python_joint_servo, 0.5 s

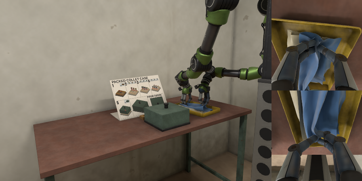R joints -23 -9 101 38 -78 107, 376 -21 71, 1 0 -100, 5 -100 0, 0, tips 0 -6 144, 12 8 146, -12 8 145. L joints -23 26 49 39 -64 100, 563 -43 26, 0 4 -100, 2 -100 -4, 1, tips 0 9 143, 12 -10 145, -12 -9 145. Torso joints 804. Base. Camera -560 1106 474, 84 -50 -20, -52 -85 -4
right.servo_j([-0.410, -0.155, 1.763, 0.659, -1.367, 1.870])
right.gripper.move(0.000)
right.move_thumb(0.000, -0.006, 0.144)
right.move_index(0.012, 0.008, 0.146)
right.move_middle(-0.012, 0.008, 0.145)
left.servo_j([-0.399, 0.454, 0.863, 0.672, -1.112, 1.746])
left.gripper.move(0.001)
left.move_thumb(0.000, 0.009, 0.143)
left.move_index(0.012, -0.010, 0.145)
left.move_middle(-0.012, -0.009, 0.145)
torso.move(0.804)
base.move(0.000, 0.000, 0.000)

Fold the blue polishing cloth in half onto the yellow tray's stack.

right.move_thumb(0.000, 0.001, 0.140)
right.move_index(0.012, 0.002, 0.144)
right.move_middle(-0.012, 0.002, 0.143)
left.servo_j([-0.385, 0.425, 0.944, 0.682, -1.158, 1.760])
left.move_thumb(0.000, 0.004, 0.141)
left.move_index(0.012, -0.005, 0.143)
left.move_middle(-0.012, -0.005, 0.143)
